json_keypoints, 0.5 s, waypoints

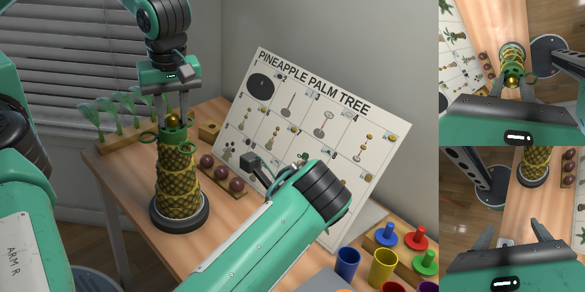R 325 -513 164, -14 51 -85, 97 26 0, 83. L 376 -258 266, 1 0 -100, -90 43 0, 34. Camera -1 -835 727, 52 60 -61, 76 -65 0
{"right": {"points": [341.7, -574.3, 266.0, 275.6, -526.1, 164.2, 374.9, -499.4, 164.4]}, "left": {"points": [375.0, -258.4, 385.7, 351.1, -246.7, 265.6, 400.1, -269.9, 265.8]}}

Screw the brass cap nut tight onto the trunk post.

{"right": {"points": [341.6, -574.2, 265.9, 275.5, -526.1, 164.1, 374.7, -499.3, 164.2]}, "left": {"points": [374.5, -257.8, 385.7, 358.6, -250.4, 265.7, 391.3, -265.8, 265.8]}}
